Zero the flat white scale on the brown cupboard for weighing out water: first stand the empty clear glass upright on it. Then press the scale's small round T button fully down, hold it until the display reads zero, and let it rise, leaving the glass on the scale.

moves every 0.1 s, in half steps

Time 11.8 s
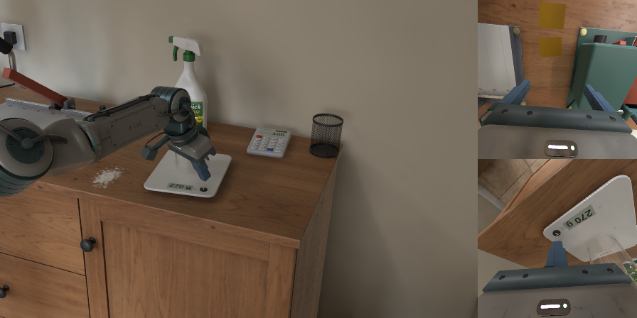C526 R486649530533590529432501574000e416594439 L286625633500600500406500533110e256591550

R499504499
R499510499501500501500
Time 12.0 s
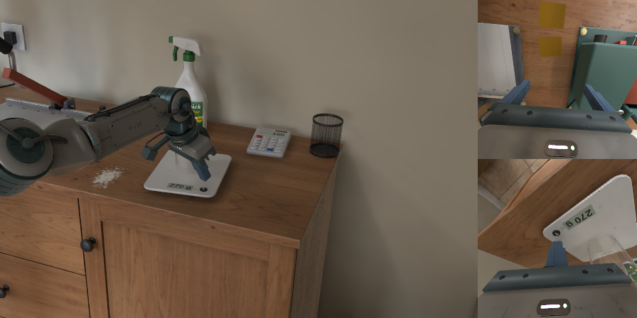C526 R486649530533590529432501574000e416595439 L286625633500600500406500533110e256591550

R499520499
R499524499
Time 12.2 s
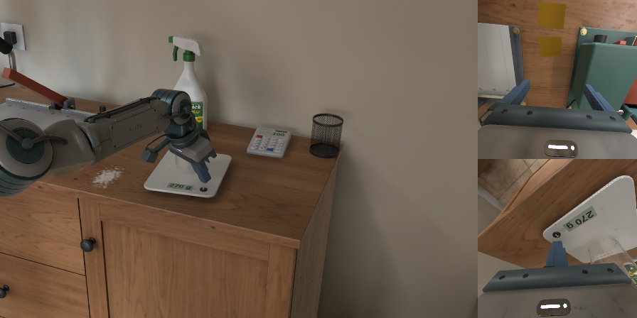C526 R486651530532590530432500574000e416595439 L286625633500600500406500533110e256591550

R497524500
R499518499
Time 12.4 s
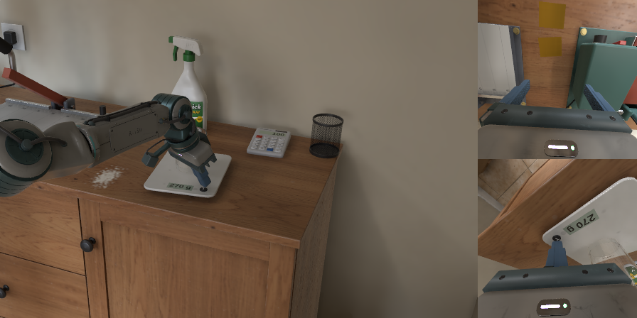C526 R486653530532590530432500574000e415596440 L286625633500600500406500533110e256591550

R499512499
R499508499
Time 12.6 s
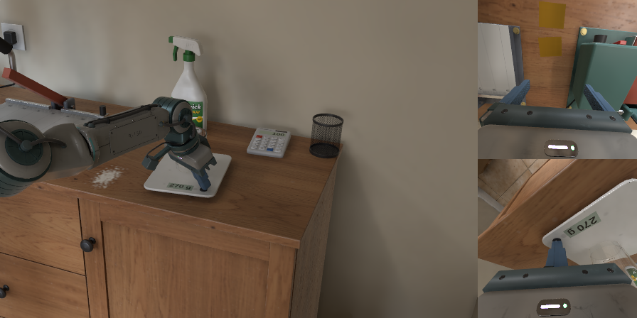C526 R486655530532590530432500574000e415596441 L286625633500600500406500533110e256591550

R497506500
hold
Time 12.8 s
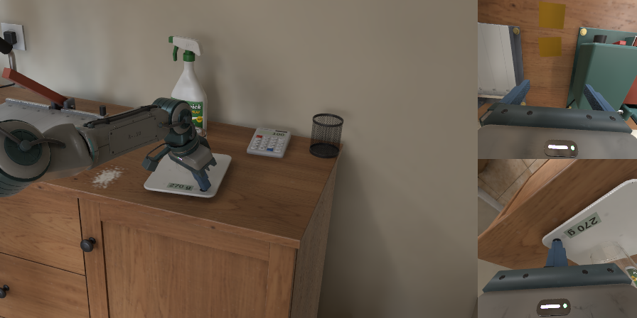C526 R486655530532590530432500574000e415596441 L286625633500600500406500533110e256591550

hold
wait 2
R499494499
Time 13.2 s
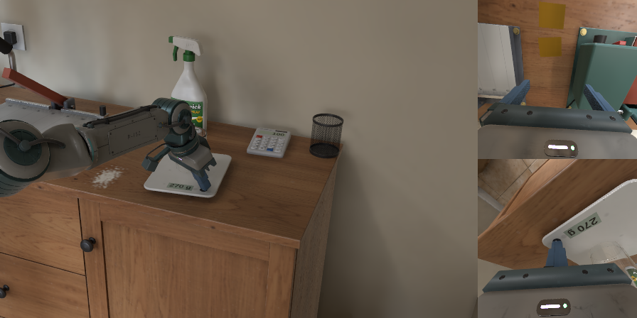C526 R486655530533590530432500574000e415596441 L286625633500600500406500533110e256591550

R497482497
R497460494
